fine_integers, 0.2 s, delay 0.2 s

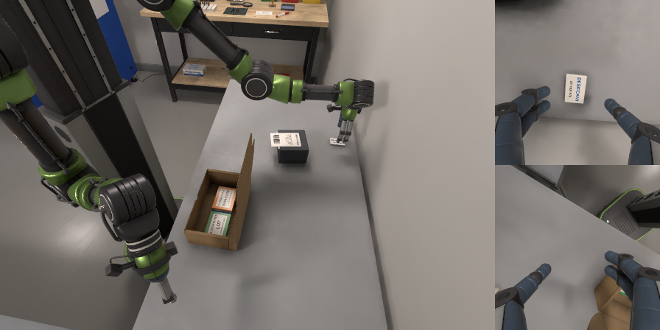R 420 -279 150, 0 0 -100, -81 58 0, 79, tips 0 -48 145, 12 48 147, -12 47 147. L 620 523 61, -1 0 -100, -34 94 0, 79, tips 0 49 145, 12 -48 147, -12 -48 146. Base. Camera 675 -351 753, -33 57 -75, 87 49 0
41970,-27869,14984,14355,-27921,22,7859,0,-4801,14515,1151,4788,14688,-1151,4748,14664,61997,52334,6079,5420,-30887,-13,7933,0,4884,14521,1152,-4763,14655,-1152,-4756,14628,0,0,0

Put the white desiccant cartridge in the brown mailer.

41985,-27880,14973,14359,-27927,15,7903,0,-4907,14511,1151,4789,14646,-1152,4721,14666,61998,52156,4448,5432,-30905,-56,6859,0,4284,14521,1152,-4263,14655,-1152,-4156,14628,0,-5,-1
